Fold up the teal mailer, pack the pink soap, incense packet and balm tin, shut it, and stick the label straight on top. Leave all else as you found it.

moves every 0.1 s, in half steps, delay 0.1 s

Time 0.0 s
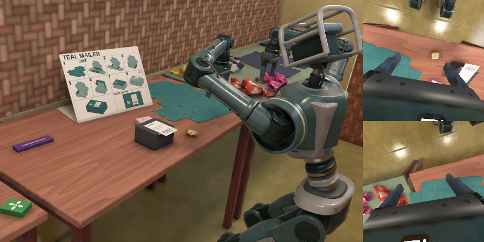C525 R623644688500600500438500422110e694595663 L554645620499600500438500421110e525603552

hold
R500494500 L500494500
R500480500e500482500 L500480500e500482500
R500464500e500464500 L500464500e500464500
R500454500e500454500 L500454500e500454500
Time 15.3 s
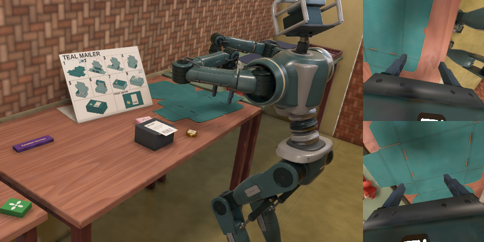C525 R557668720498600502429500430100e631621733 L568668664496600503570505429078e516622611

R454596502498500498500 L524554505496502496460
R476582503 L520552507498502496460
R490568502 L514550505498500498460
R496552500 L508546504498500498460
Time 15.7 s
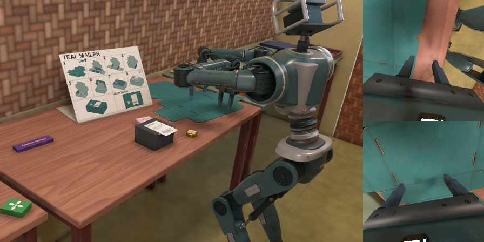C525 R547686721501600500429500430100e621628725 L573679665499600501570501428042e518629615

R498540500 L502538502500500498467
R500532500500502500500 L500532500
R500530500 L498530502
L496530504
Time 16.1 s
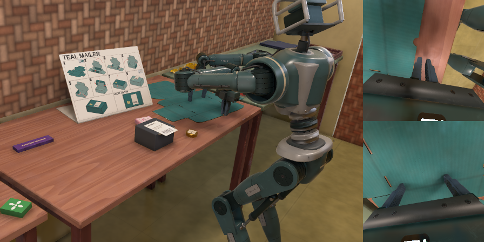C525 R546693721501600501429502430100e620631723 L574687666500600500570500429006e519633615

L496524504
L496518502
L498512502
hold
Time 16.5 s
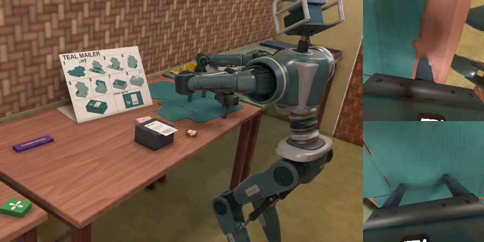C525 R546693721501600502429502430100e619631723 L574692666500600501570500429000e519636614

hold
L492506508
L487502513
L481500519
L483500517
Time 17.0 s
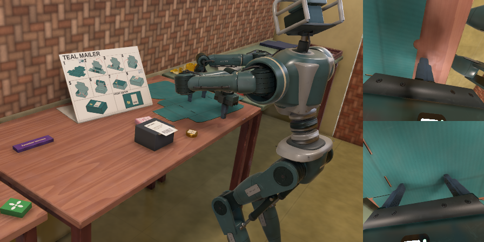C525 R546693721501600502429502430100e619631723 L573692667500600500570500428000e519636614

L488494511
L492488508500498502500
L490472510504498506500
L487458515510500510500
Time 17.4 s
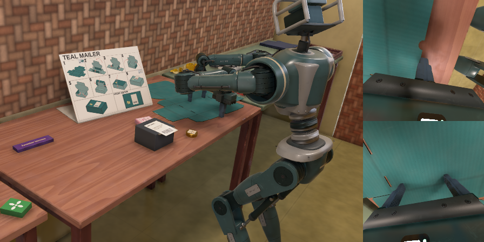C525 R546693721501600502429502430100e619631723 L571691668500600499570500429000e519635614

L475444527519500517500
L462436542527498525500
L445442561535498532500
L431464573538500534500
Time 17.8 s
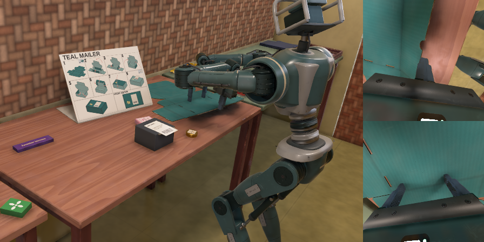C525 R546693721501600502428502430100e619631723 L568680671489599510569515430000e518628615

L427494575536500534500
L431514569533500533500
L443534559525500525500
L458550544515500515500
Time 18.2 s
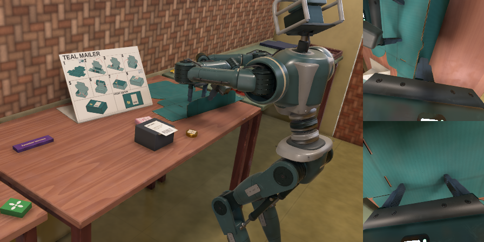C525 R546693721501600502428502430100e619631723 L555676686466588534561548438000e518625616

L471556527506500508500
L481554517
L488546511
hold
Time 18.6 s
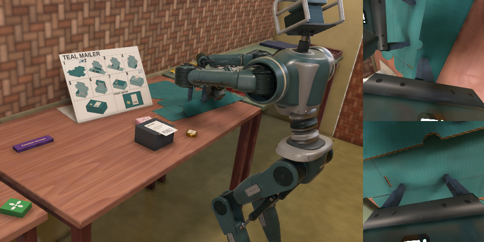C525 R546693721501600503428502430100e619631723 L549682692459581542557559442000e518629616

L492540504496500496500
hold
hold
hold
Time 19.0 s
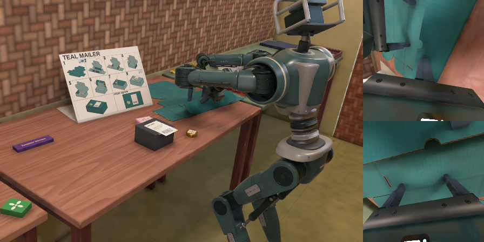C525 R546693721501600503428502430100e619631723 L548683692458580543556560443000e519629616

hold
hold
hold
hold
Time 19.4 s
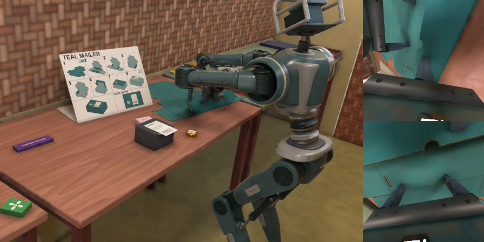C525 R546693721501600502428502430100e619631723 L548684693458580543556560443000e519630616

hold
hold
hold
hold
